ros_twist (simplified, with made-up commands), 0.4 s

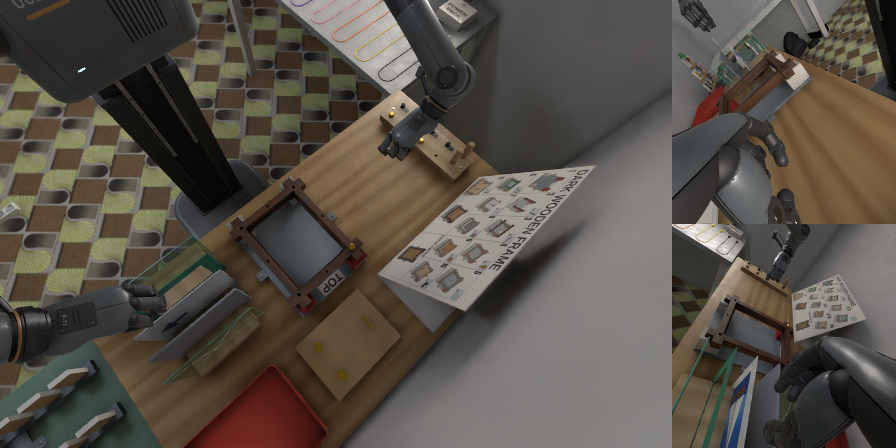R 455 -258 245, 0 1 -100, 34 94 1, 31, tips 17 23 123, 26 70 125, 6 70 124, -13 40 67. L 475 397 75, 2 -4 -100, 6 100 -4, 13, tips 17 -26 107, 26 -67 109, 6 -44 75, -13 -40 66. Base. Camera 697 -61 805, -23 26 -94, 67 74 4

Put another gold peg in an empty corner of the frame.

right_twist: {linear: {x: 0.000, y: 0.000, z: 0.000}, angular: {x: 0.00, y: 0.00, z: 0.00}}
right_gripper: {position: 0.030}
right_thumb: {thumb_x: 0.000, thumb_y: 0.000, thumb_z: 0.000}
right_index: {index_x: 0.000, index_y: 0.000, index_z: 0.000}
right_middle: {middle_x: 0.000, middle_y: 0.000, middle_z: 0.000}
right_ring: {ring_x: 0.000, ring_y: 0.000, ring_z: 0.000}
left_twist: {linear: {x: -0.068, y: 0.145, z: -0.029}, angular: {x: 0.01, y: -0.01, z: -1.09}}
left_gripper: {position: 0.013}
left_thumb: {thumb_x: 0.000, thumb_y: 0.000, thumb_z: 0.000}
left_index: {index_x: 0.000, index_y: 0.000, index_z: 0.000}
left_middle: {middle_x: 0.000, middle_y: 0.000, middle_z: 0.000}
left_ring: {ring_x: 0.000, ring_y: 0.000, ring_z: 0.000}
cmd_vel: {linear: {x: 0.000, y: 0.000}, angular: {z: 0.000}}
